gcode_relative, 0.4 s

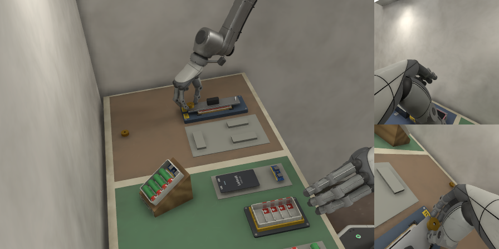R 330 -685 50, -1 0 -100, 99 -17 -1, 26, tips 15 26 134, 26 69 135, 6 68 135, -11 47 60. L 611 67 340, 53 -61 -59, -85 -35 -40, 104, tips 9 10 133, 25 -112 135, 7 -113 135, -11 -113 131. Base. Camera 1149 425 944, -48 -66 -58, -76 64 -10

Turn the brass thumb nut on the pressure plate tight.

T1 G91 G1 X0.3 Y0.3 Z-0.2 A0.1 B0.0 C4.5 S35.1
T1 M100 (thumb) -0.1 1.0 0.7
T1 M100 (index) -0.1 2.3 0.0
T1 M100 (middle) 0.0 3.5 0.5
T1 M100 (ring) 0.0 -2.1 8.0
